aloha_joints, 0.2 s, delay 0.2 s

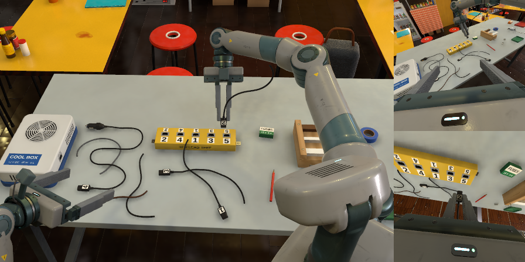R joints 105 50 -122 53 -38 106 52, 593 -455 921, -41 52 -75, -78 -62 -1, 19. L joints 59 31 -23 107 -83 85 -18, 608 76 1074, 12 -87 -48, -99 -15 2, 128. Torso joints 594. Camera -11 384 1836, 47 -55 -69, -77 -63 -3
[1.038, 0.539, -0.409, 1.865, -1.446, 1.487, -0.316, 1.00, 1.828, 0.875, -2.125, 0.931, -0.663, 1.848, 0.902, 0.15, 0.594]

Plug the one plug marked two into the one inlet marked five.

[1.037, 0.539, -0.409, 1.865, -1.445, 1.487, -0.317, 1.00, 1.719, 0.858, -2.114, 0.774, -0.635, 1.880, 0.825, 0.00, 0.594]
